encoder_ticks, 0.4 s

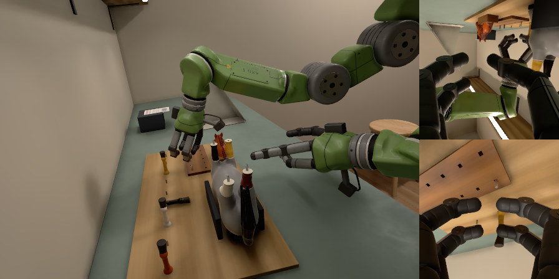R joints 14 18 35 57 134 114 72, 639 -370 59, 25 -21 -94, 58 81 -2, 15, tips 19 -16 131, 18 16 131, -18 16 131, -18 -15 131. L joints -24 -3 -2 114 76 -64 -128, 451 -163 120, 33 -92 -23, 94 34 -1, 21, tips 18 4 145, 18 -33 147, -18 -33 146, -18 99 132. Torso joints 688. Base. Camera 733 260 359, -24 -89 -38, -94 31 -12
2203,2254,2452,2699,3573,3346,2870,15,19,-16,131,18,16,131,-18,16,131,-18,-15,131,1770,2017,2022,3340,2911,1315,593,21,18,4,145,18,-33,147,-18,-33,146,-18,99,132,688,0,0,2048

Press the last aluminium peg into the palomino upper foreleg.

2167,2293,2395,2682,3494,3343,3148,15,19,-16,131,18,15,131,-18,16,131,-18,-15,131,1734,2114,2010,3219,2888,1374,558,22,18,5,145,18,-33,147,-18,-33,147,-18,104,127,688,0,0,2048
